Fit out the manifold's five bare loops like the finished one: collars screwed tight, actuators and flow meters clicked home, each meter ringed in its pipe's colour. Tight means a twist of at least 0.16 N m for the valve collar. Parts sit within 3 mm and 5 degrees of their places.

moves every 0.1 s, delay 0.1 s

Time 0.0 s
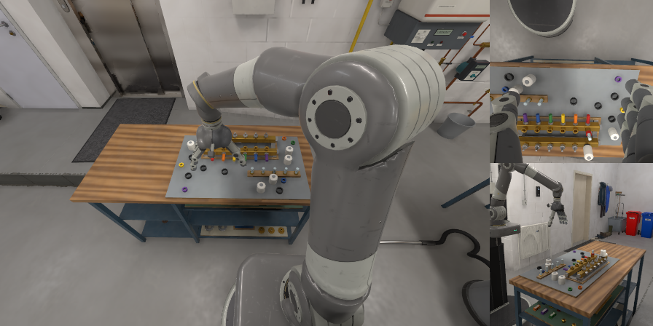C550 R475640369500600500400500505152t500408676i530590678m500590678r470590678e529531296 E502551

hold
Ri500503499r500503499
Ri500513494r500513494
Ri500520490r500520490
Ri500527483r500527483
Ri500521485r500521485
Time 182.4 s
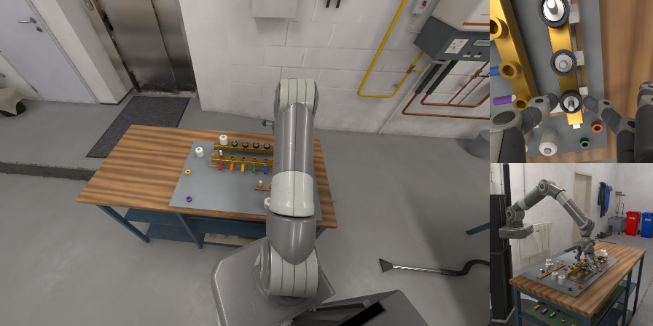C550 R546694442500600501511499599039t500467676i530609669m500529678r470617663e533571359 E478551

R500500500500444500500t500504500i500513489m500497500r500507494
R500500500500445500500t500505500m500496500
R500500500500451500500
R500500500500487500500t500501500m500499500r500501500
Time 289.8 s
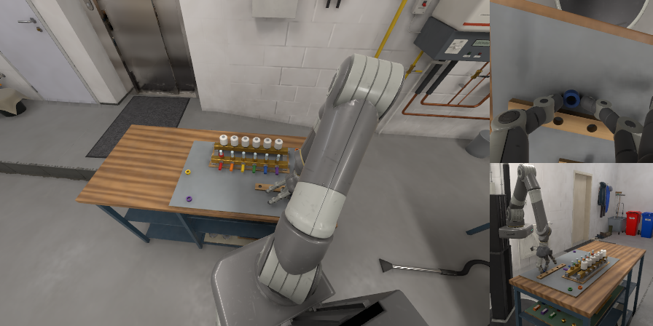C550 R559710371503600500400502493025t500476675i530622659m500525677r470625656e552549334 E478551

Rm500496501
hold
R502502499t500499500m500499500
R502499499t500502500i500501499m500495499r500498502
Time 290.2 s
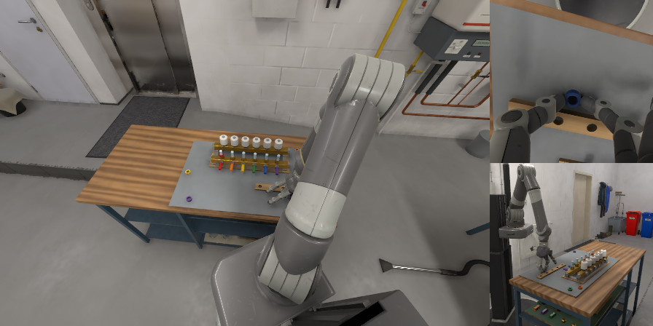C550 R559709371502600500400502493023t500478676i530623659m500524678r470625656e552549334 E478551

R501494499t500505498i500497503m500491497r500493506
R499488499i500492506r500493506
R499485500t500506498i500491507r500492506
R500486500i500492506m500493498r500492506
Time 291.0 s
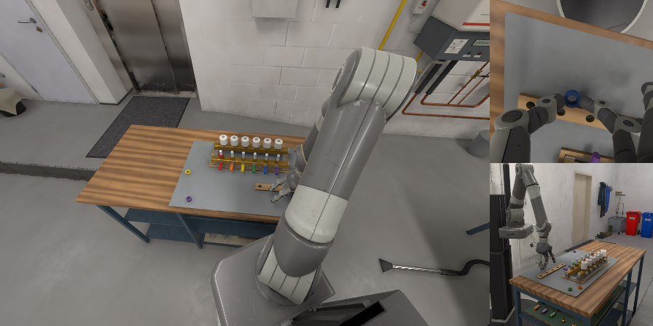C550 R560703370503600500400503493020t500479675i530607670m500522677r470609669e550544329 E478551

R500499501r500492505
R495494508500498500500r500492504
R489488518500495500500
R481481532500491500500r500496502
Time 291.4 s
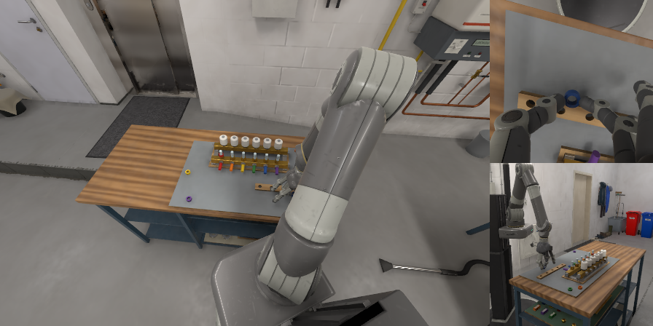C550 R558701373503600500400503491020t500479675i530600675m500522677r470599675e549544328 E478551

R474477543500488500500r500497501
R470476548500486500500
R469477549500485501500
R469477550500486501500
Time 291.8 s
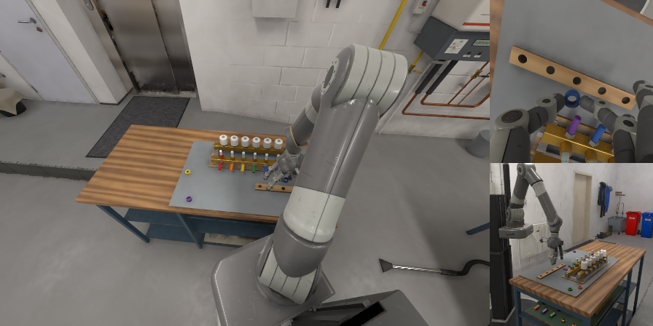C550 R547691391503600500404503472020t500479675i530600675m500522677r470595676e545544331 E478551

R471478550500486500500
R469480550500485500500
R470483548501486500500
R479495535501491500500
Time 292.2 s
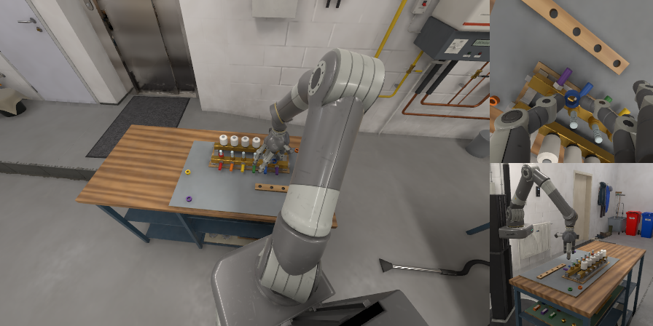C550 R533681414503600500413502451020t500479675i530600675m500522677r470595676e542550339 E478551

R488506521501494500500
R495507509
hold
R500500499
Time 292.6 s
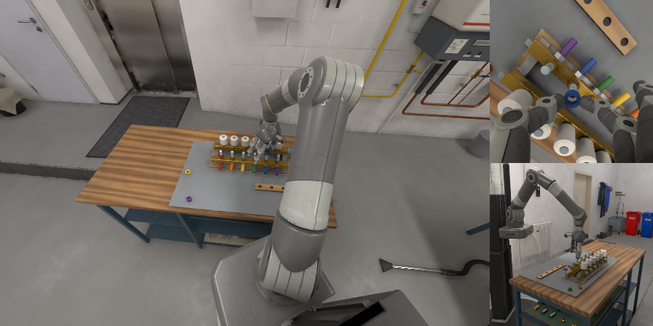C550 R529683422503600501417503445020t500479675i530600675m500522677r470595676e541553343 E478551

hold
hold
R500500499
R500501498499500500500
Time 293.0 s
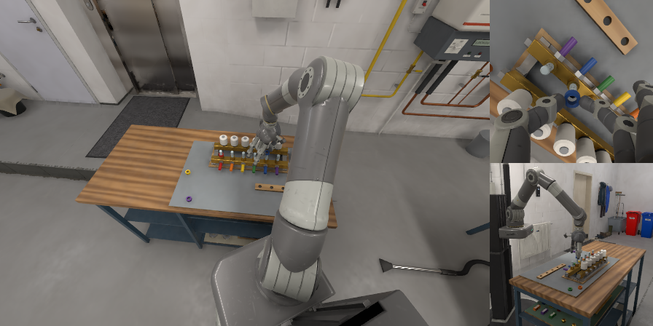C550 R529683422503600502417503445020t500479675i530600675m500522677r470595676e541553343 E478551

R500502499
R500504500
R500504500
R500505500
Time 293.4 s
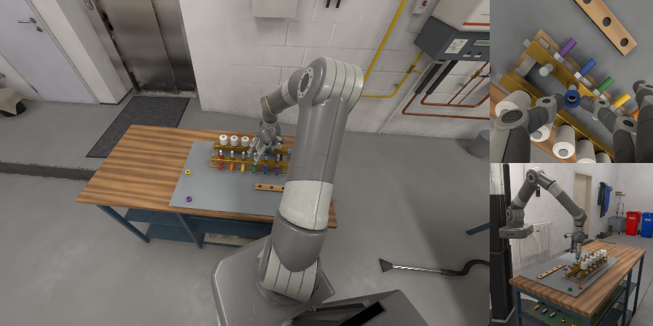C550 R529684421503600501417502445020t500479675i530600675m500522677r470595676e541554344 E478551

R500507500
R500509500
R500511499
R500512499
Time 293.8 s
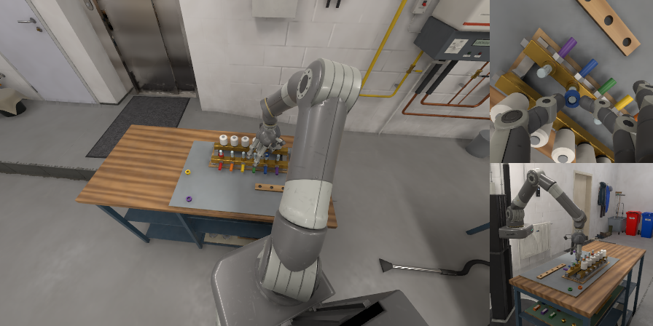C550 R529687421503600501417502445020t500479675i530600675m500522677r470595676e541556346 E478551

R500512500
R500511500
R500508500
R500505500
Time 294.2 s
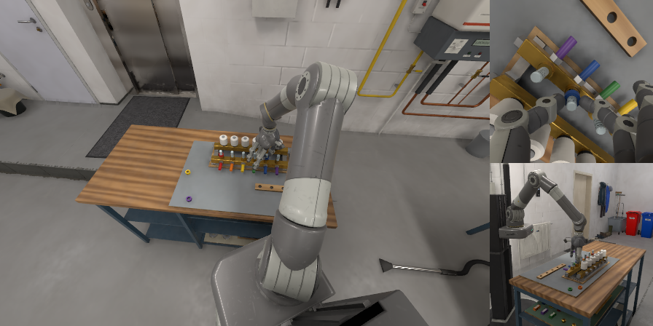C550 R529692421503600500417502445020t500479675i530600675m500522677r470595676e541558348 E478551

hold
hold
hold
Rt500503499m500497499
Rt500500499m500499500
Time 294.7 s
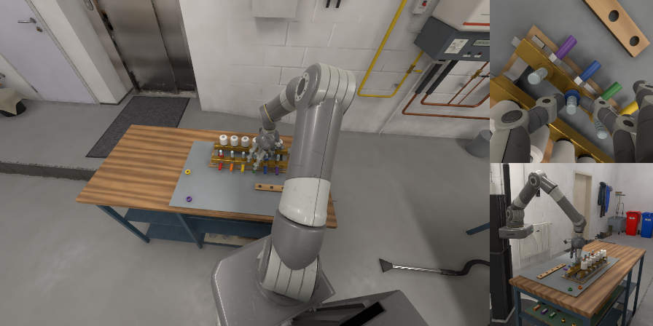C550 R529693421503600501417503445020t500479675i530600675m500522677r470595676e541558348 E478551

Rt500498500m500501500
Rt500497500m500503500
Rt500496500m500504500
Rt500493500i500507496m500506500r500509496
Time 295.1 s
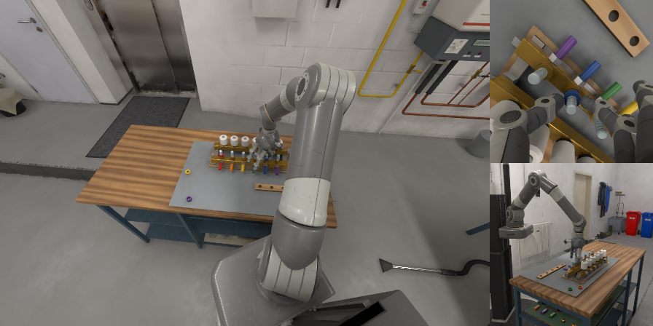C550 R529693421503600501417503445025t500476675i530600675m500525678r470595676e541558348 E478551

Rt500493500i500514491m500504500r500519490
Ri500514491r500520488
R500497500i500513491r500516489
R501487500500501500500i500512491r500512491
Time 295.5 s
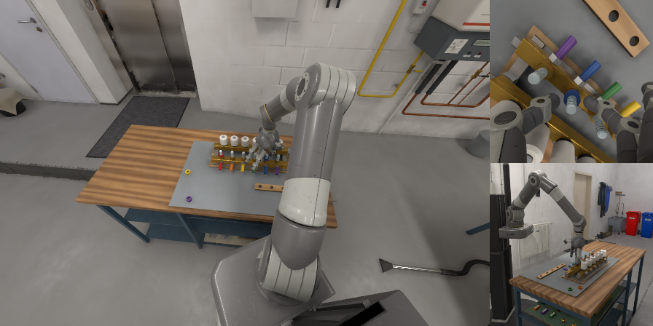C550 R529693421503600501417502445036t500469675i530613666m500529678r470614666e541558348 E478551

R505474502500505500500i500509493r500508493
R516463509500516500500i500505495
R528462516500529500500i500503497r500502498
R539473523500540500500
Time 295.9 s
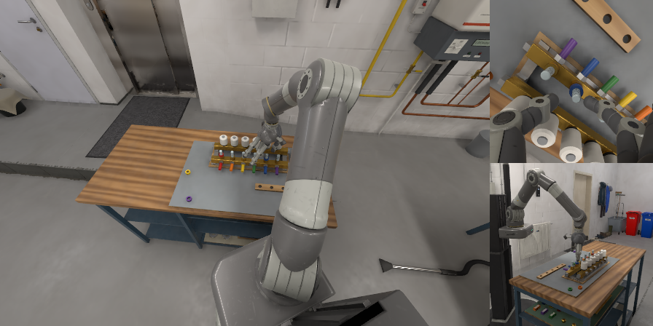C550 R534680424503600501408503460037t500469675i530623658m500529678r470623658e542553344 E478551

R545486527500547500500r500501499
R547496528500550501500
R547501527500549500500
R548504527500549499500
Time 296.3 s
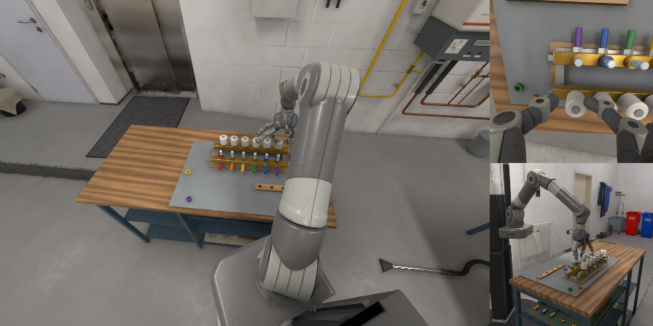C550 R553675435502600499405502531037t500469675i530624657m500529678r470624657e544561350 E478551

R547510527501548499500
R545521527501547500500
R540533523501541500500
R527547515501527499500
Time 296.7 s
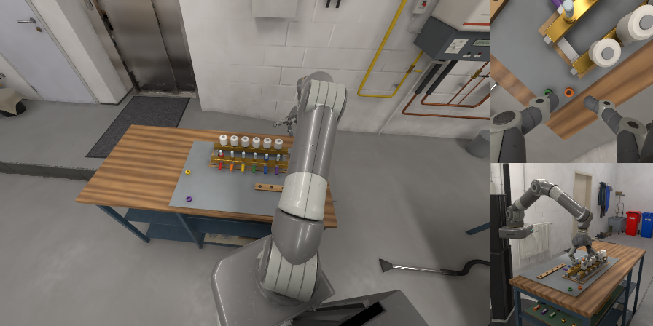C550 R573681447500600497450502587037t500469675i530624657m500529678r470624657e548580361 E478551

R514552508501514499500
R505543503501505499500
R501529500
R500513500
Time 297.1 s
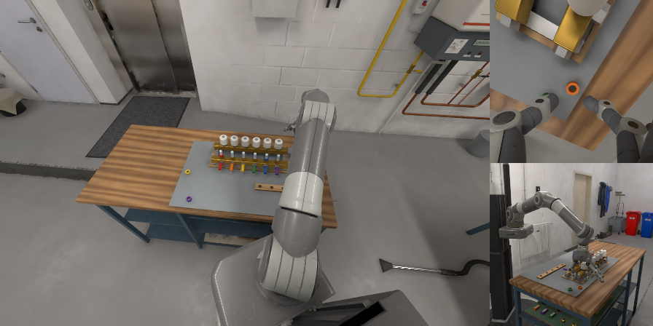C550 R579701450501600497469503595037t500469675i530624657m500529678r470624657e550593366 E478551

hold
hold
hold
R499511500
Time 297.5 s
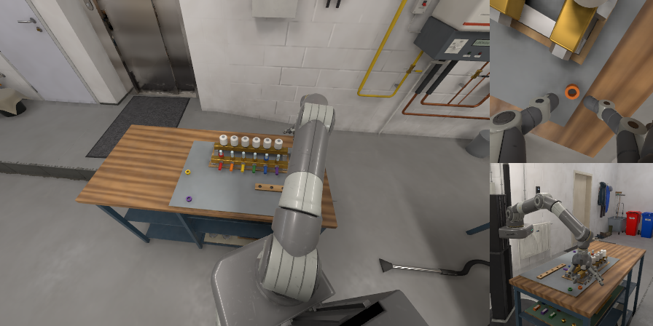C550 R579703450501600498468502595037t500469675i530624657m500529678r470624657e551593366 E478551

R498520500500500501500t500502500m500498500
R499520501i500499501m500496499r500499501
R500512501i500501500m500498500r500501500
R500506499t500509501m500496501
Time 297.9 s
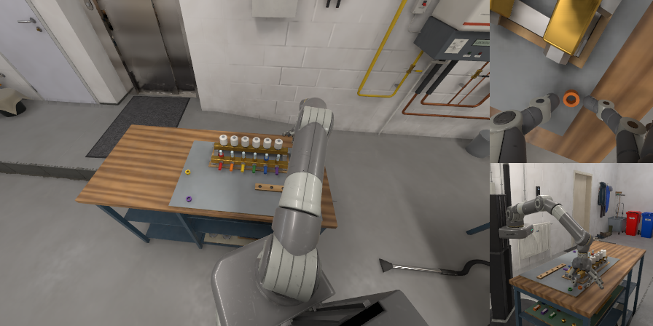C550 R579709450500600498468502595033t500470675i530624657m500527677r470624657e551598367 E478551

Rt500505501m500497501
R500503499t500504501m500497501
Rt500504500m500495500
hold
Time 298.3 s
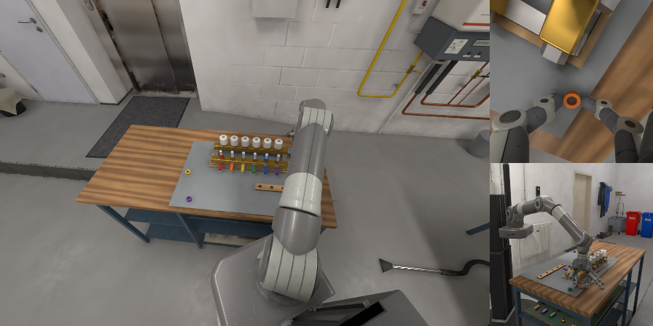C550 R579709451500600498468502595025t500476676i530624658m500524678r470625657e551597367 E478551

Rm500495500
Rt500503499i500499500m500496499r500498501
Rt500506498i500496503m500491497r500495505
R500502498i500492506r500493506
R500499498t500507498i500493505m500491497r500492506
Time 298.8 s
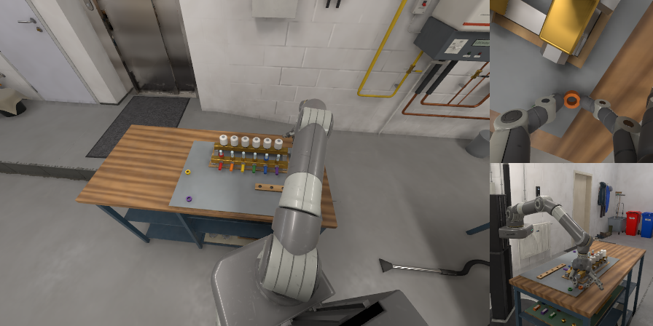C550 R579709451500600498468502595022t500477676i530615665m500523678r470621660e551597367 E478551

R500494499i500495503r500492506
R500488500i500499501r500492506
R500484500i500501499r500492505
R500485500r500492505
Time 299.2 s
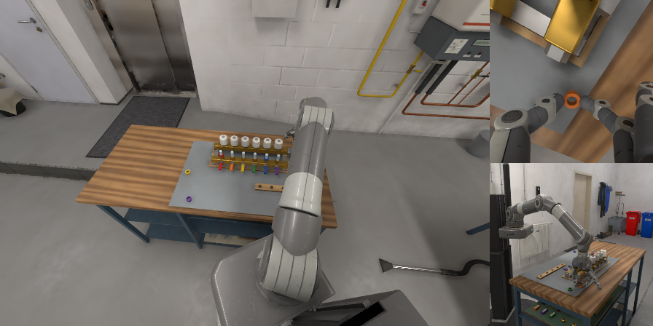C550 R579705450500600498468502595022t500477676i530607671m500523678r470610668e551594366 E478551

R500491500r500492505
Ri500496502r500492505
Ri500494503r500492504
Ri500494503
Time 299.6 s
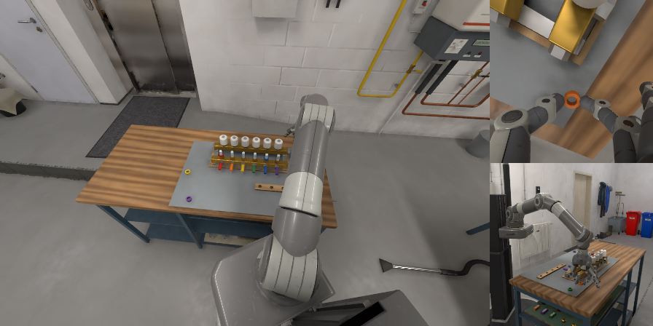C550 R579703450500600498468502595022t500477676i530604672m500523678r470600674e551593366 E478551

R500498500i500494503r500496502
R499488500i500494503r500496501
R499476499
R495459498500498500500i500496502
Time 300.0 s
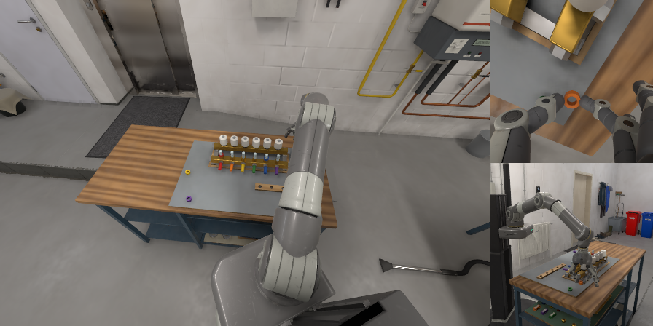C550 R579698450500600498468502595022t500477676i530598675m500523678r470594676e550590365 E478551

R488448497500494500500
R473451494500486500500
R458462489499477500500
R447476487499471499500
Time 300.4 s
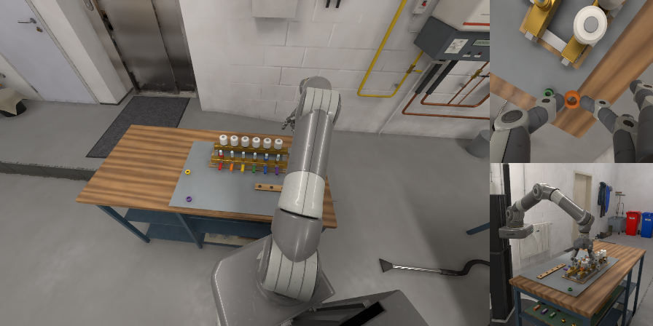C550 R568678448501600499449501586022t500477676i530596676m500523678r470594676e545573359 E478551

R442488485499469499500
R440496484499468500500
R440499485499467500500
R440501485499467500500
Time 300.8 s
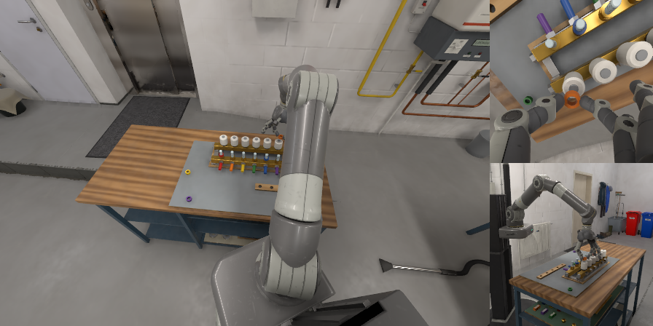C550 R542675441502600499414502551022t500477676i530595676m500523678r470594676e536562353 E478551

R440503485499468500500
R440504484499468500500
R440505485500468500500
R440506485500468501500
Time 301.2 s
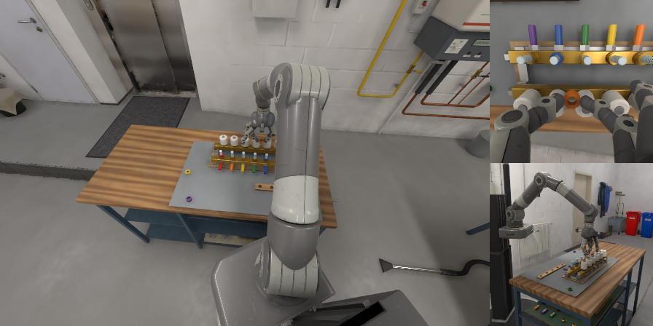C550 R515676435503600500400503504022t500477676i530595676m500523678r470594676e528558350 E478551

R441507485499468501500
R442509485499468500500
R444510486500470500500
R458510489500478500500
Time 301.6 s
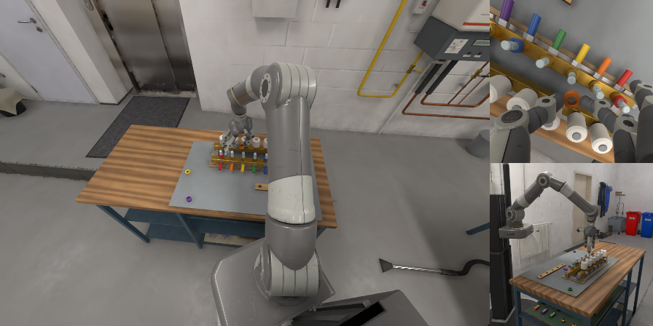C550 R489680428503600501410503456022t500477676i530595676m500523678r470594676e520558351 E478551

R474510493500486501500
R489506497500494501500
R497502499
hold
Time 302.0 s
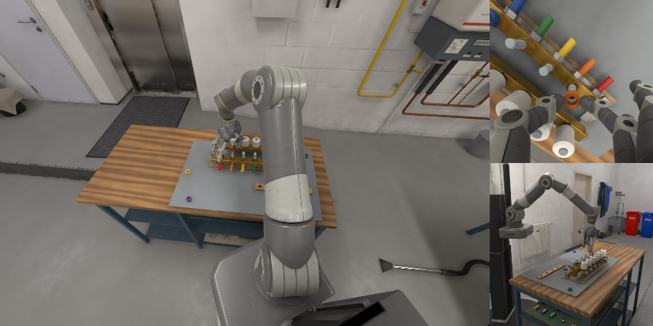C550 R482683426503600501417503445022t500477676i530595676m500523678r470594676e517560352 E478551

hold
hold
hold
R501500500
R502501500500499500500
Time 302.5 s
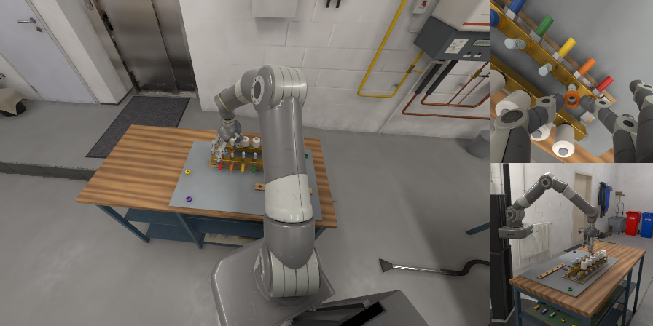C550 R482683427502600501416502445022t500477676i530595676m500523678r470594676e518560352 E478551

R502502500
R501503500
R500503500
R500504500
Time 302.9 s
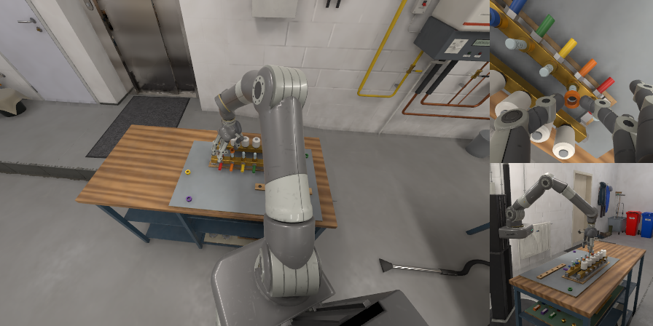C550 R483684427502600501417502444022t500477676i530595676m500523678r470594676e518560352 E478551

R500507500
R500509500
R500511500
R500512500
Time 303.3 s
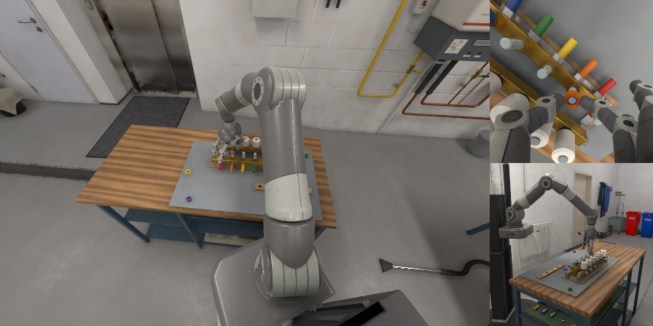C550 R483687427502600501417502445022t500477676i530595676m500523678r470594676e518562354 E478551

R500512500
R500511500
R500508500
R500505500
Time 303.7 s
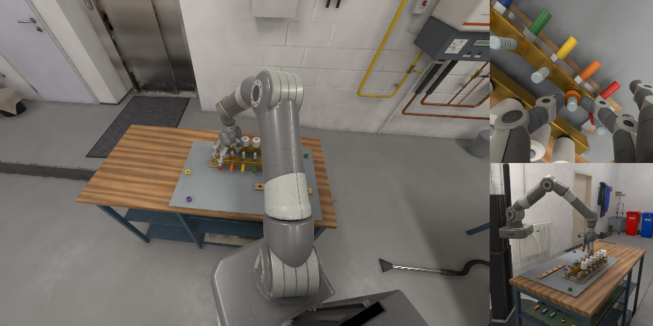C550 R483692426502600501417502445022t500477676i530595676m500523678r470594676e517564355 E478551

hold
hold
hold
Rt500503499m500495499
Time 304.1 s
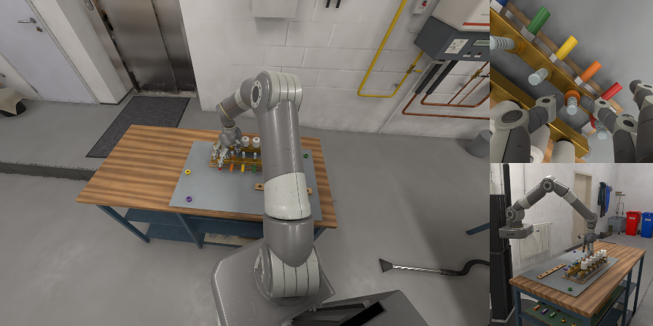C550 R483693427502600501417502445022t500477676i530595676m500523678r470594676e517565356 E478551

Rt500499500m500499500
Rt500498500m500501500
Rt500497500m500503500
Rt500496500m500504500
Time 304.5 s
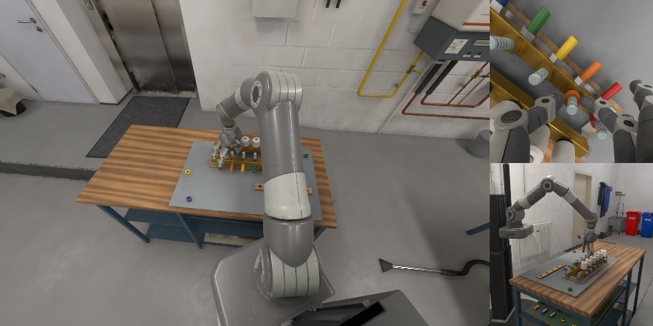C550 R483693427502600501417502445025t500476676i530595676m500524678r470594676e517565356 E478551

Rt500493500i500508496m500506500r500509496
Ri500517491m500503500r500519490
Ri500517490r500517490
R500498500i500514491r500518488
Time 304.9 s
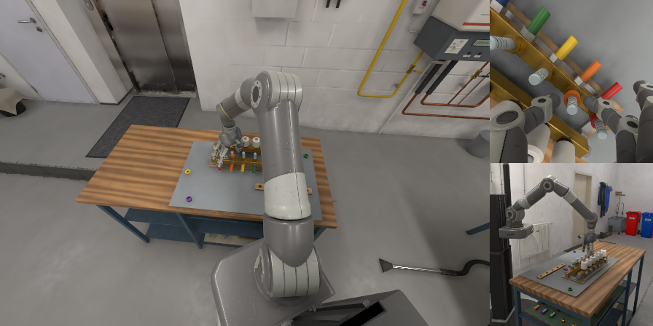C550 R483693427502600501417502445036t500469676i530608670m500529678r470607670e517565355 E478551

R500487500r500513490
R495475499500501500500i500507494r500510493
R479468494r500505496
R460471489i500505496r500502498
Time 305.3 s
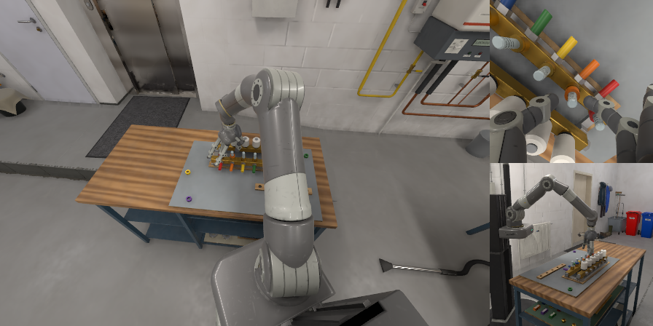C550 R481686426502600501416502445037t500468676i530615665m500529678r470624658e516560352 E478551

R447486486i500506495
R441502485i500505496
R440512484i500505496r500503497
R440515484i500505496r500503497
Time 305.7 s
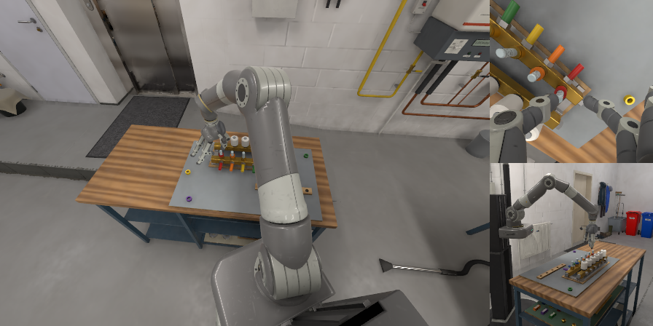C550 R457682420502600501416502445037t500468676i530617664m500529678r470619662e503562351 E478551

R440518484i500505496r500503497
R441521484i500505495r500506494
R445527485r500507494
R454532488i500504496
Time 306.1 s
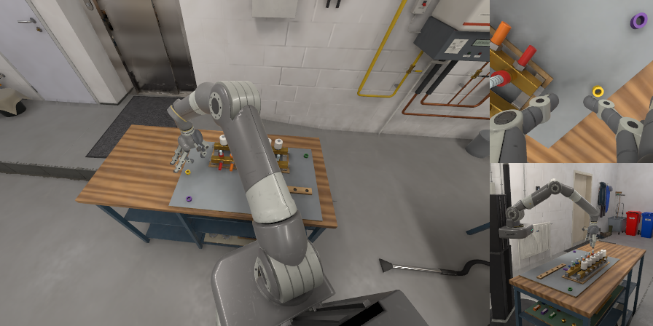C550 R431690413503600500416503445037t500468676i530621660m500529678r470618663e487572353 E478551

R472532493r500504497
R490526497r500503497
R500514500
hold
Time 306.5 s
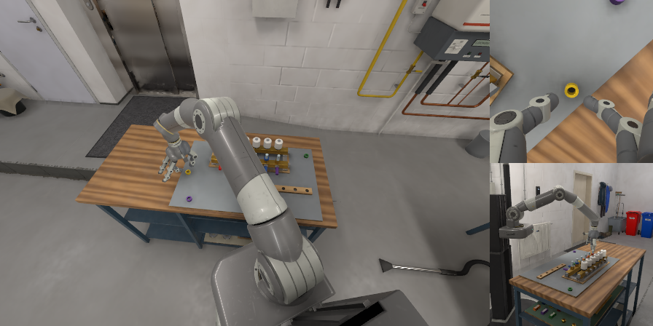C550 R421703410503600501416503445037t500468676i530621660m500529678r470623658e481581354 E478551

Ri500505496
hold
Ri500503497
hold
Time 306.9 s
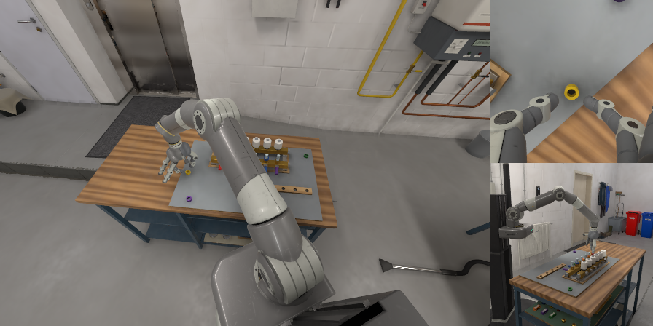C550 R421703411502600501416502445037t500468676i530625657m500529678r470625657e481580354 E478551

hold
R500500501
hold
hold
R501501500
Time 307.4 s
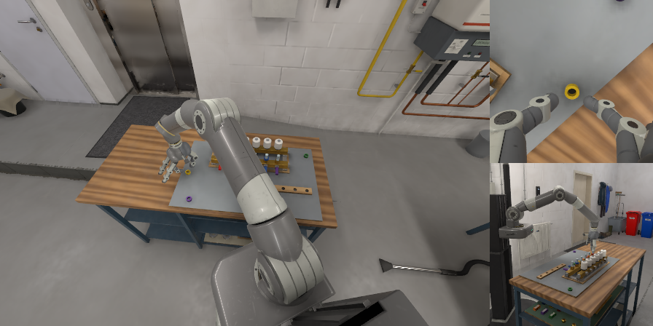C550 R421703411502600501416502445037t500468676i530625657m500529678r470625657e481581354 E478551

R501509499501499500500
R501518498t500502500m500499500e501508505
R500518499t500505499i500497502m500494499r500497502
R500512501t500504500i500500501m500496500r500500501
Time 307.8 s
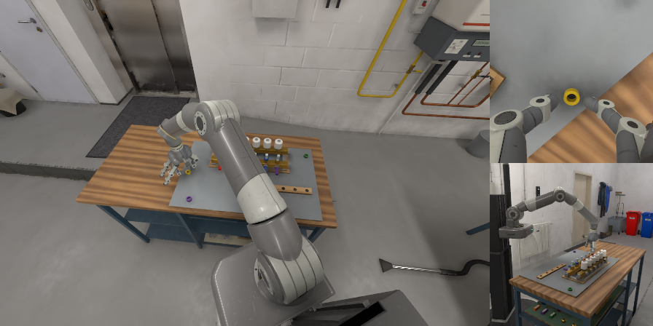C550 R421709410503600502417503445034t500470676i530624657m500527678r470624657e481584356 E478551

R500505500t500506500m500495500r500501499
Rt500505500i500502499m500497501
Rt500505500m500496501
R502503500t500504500m500496501
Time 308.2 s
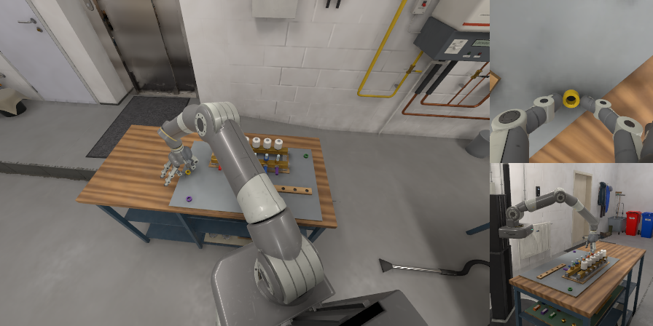C550 R420710411502600502417502444024t500476676i530625656m500523678r470624657e481584356 E478551

Rt500501500m500498500
Rt500504499i500498502m500494498r500497503
Rt500506498i500493506m500491497r500493506
Ri500491507r500493506
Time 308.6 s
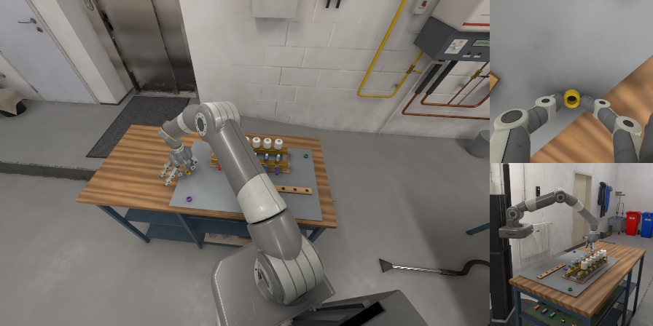C550 R421710411502600502417502445021t500478676i530623659m500522677r470622659e481584357 E478551

R501501500i500492507r500492506
R501498500i500492506r500492506
R501493500i500492506r500492506
R501487500i500492505m500492498r500492505
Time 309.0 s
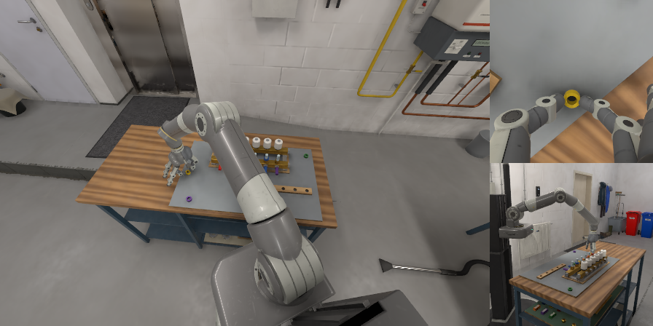C550 R421709410502600502417503444021t500478676i530612667m500522677r470612667e481583356 E478551

R500484500i500493504r500492505
R500486500i500494503r500492505
R500491500i500493504r500492505
Ri500493504r500493504
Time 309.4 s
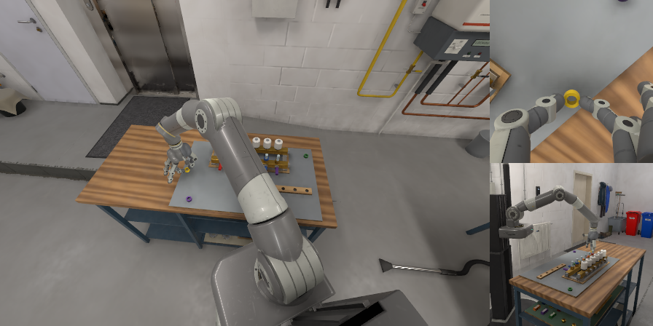C550 R421703411502600502417503444021t500478676i530603672m500522678r470602673e482580355 E478551

hold
hold
hold
R508494501
R519488504
